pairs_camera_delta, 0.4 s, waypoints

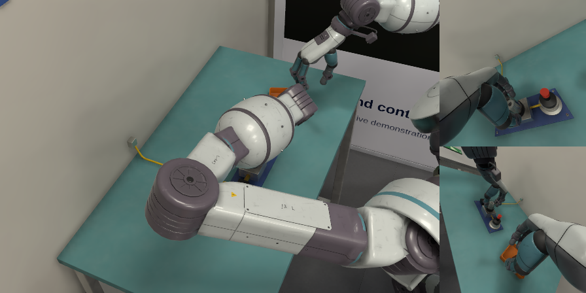R 280 -193 1482, 6 68 73, -98 17 -8, 36, tips 21 30 153, 30 86 154, 5 86 154. L 93 17 1412, 7 67 74, 97 14 -22, 47, tips 21 -24 154, 30 -92 154, 6 -91 155. Camera 1133, -5 -68 -73

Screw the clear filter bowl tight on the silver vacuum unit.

R: position x=+0 y=+0 z=+0 rotation rx=+0.0 ry=+0.0 rz=+0.0 grip=-1 thumb thumb_x=+0 thumb_y=+1 thumb_z=+0 index index_x=+0 index_y=-1 index_z=+0 middle middle_x=+0 middle_y=+0 middle_z=+0 | L: position x=-2 y=-1 z=+0 rotation rx=-3.3 ry=-26.6 rz=-27.6 grip=-13 thumb thumb_x=+0 thumb_y=-4 thumb_z=+0 index index_x=+0 index_y=+9 index_z=+1 middle middle_x=+0 middle_y=+10 middle_z=+0
